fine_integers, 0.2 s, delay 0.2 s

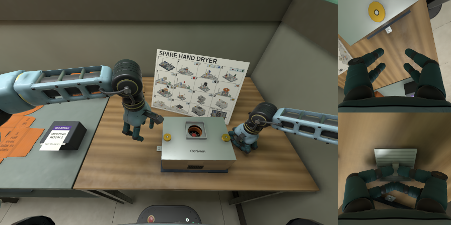R 412 -315 816, 0 0 -100, -84 -54 0, 4, tips 19 -8 107, 19 12 107, -19 5 107, -19 -5 107. L 384 99 980, 0 1 -100, -87 49 1, 42, tips 18 29 131, 19 -30 131, -19 -29 131, -19 29 131. Base. Camera 129 0 1392, 63 1 -77, 1 -100 0
41190,-31550,81619,27531,-15126,64,359,1856,-821,10707,1857,1158,10696,-1857,491,10678,-1857,-508,10679,38447,9916,98042,15807,-27142,-97,4236,1838,2901,13138,1857,-2955,13094,-1857,-2913,13079,-1857,2901,13066,0,0,0

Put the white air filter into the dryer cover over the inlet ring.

41180,-31314,82984,27456,-15240,44,0,1856,843,9148,1857,-1283,8140,-1857,-1640,8032,-1857,1649,8093,38447,9900,98052,15808,-27143,-99,4213,1833,2895,13142,1857,-2949,13094,-1857,-2970,13041,-1857,2956,13029,2,2,-1
